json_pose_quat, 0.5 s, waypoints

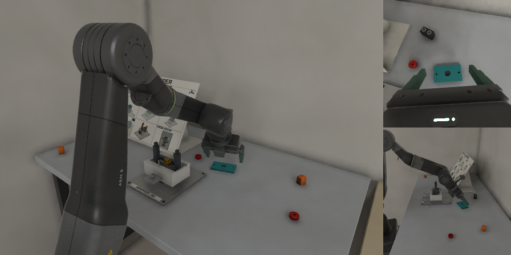R 637 -85 849, 58 6 -81, 10 -100 0, 108. Base. Camera -154 -327 1284, 84 39 -37, 42 -91 0
{"arm": {"position": [0.637, -0.085, 0.849], "rotation": [0.015, -0.951, -0.046, -0.306], "gripper": 0.108}, "base": [0.000, 0.000, 0.000]}

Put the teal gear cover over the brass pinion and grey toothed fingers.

{"arm": {"position": [0.638, -0.084, 0.817]}}
